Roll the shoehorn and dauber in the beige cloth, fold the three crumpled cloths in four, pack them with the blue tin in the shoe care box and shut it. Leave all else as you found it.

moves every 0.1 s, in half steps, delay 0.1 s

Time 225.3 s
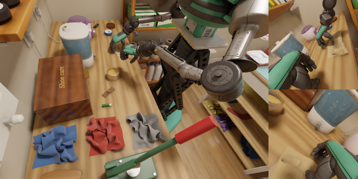C551 R485648461497600499406497466042t515519624i521576625m504575625r488573622l472575609e585591505 L505628413482597516572524435024t515473625i521433626m504433625r487433622l473431609e568564316

R498508498t501510498i500494499m500497499r500497500l500497500
R500508500t500503500i500497500m500498500r500499500l500499500
R504508502t500504500i500498500r500497500l500496500
R506506501t500497501i500501501m500501501r500499500l501500500
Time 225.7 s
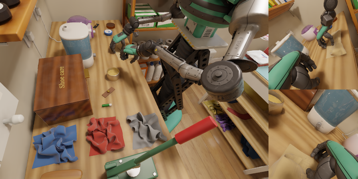C551 R485649461496600498406496466034t515523624i521573625m504572625r488571622l472573610e585591505 L505628413482597516572524435024t515473625i521433626m504433625r487433622l473431609e568564316

R506506503t500498500i500499500m500499500r500498500l500498500
R506506503t501506499i500496499m500497499r500497500l500497500
R508506503t500500501i500496500m500496500l500497500
R508506503t500500501i500496500m500496500r500496500l500495500
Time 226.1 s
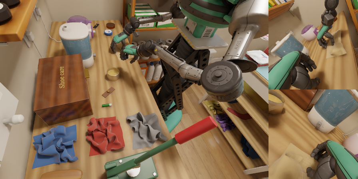C551 R486649462497600498406496466027t515527623i521570625m504570625r488568622l472570610e586591506 L505628413482597516572524435024t515473625i521433626m504433625r487433622l473431609e568564316

R508506503t500500501i500497500m500496500
R508506503t500501501i500495500m500495500r500495500l500495500
R508506503m500496500
R508506503t500500501i500496500m500496500r500495500l500496500
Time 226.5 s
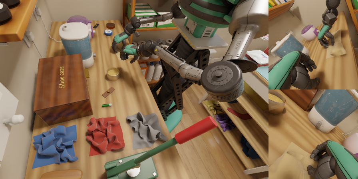C551 R487649462496600498406496466018t515532623i521565625m504565625r488563622l472565610e587590506 L505628413482597516572524435024t515473625i521433626m504433625r487433622l473431609e568564316

Rt500500501i500495500m500495500
R508506503t500500501r500495500l500494500
R510506503t500500501i500496500m500496500r500495500l500494500
R510506503t500500501i500495500m500495500r500494500l500494500
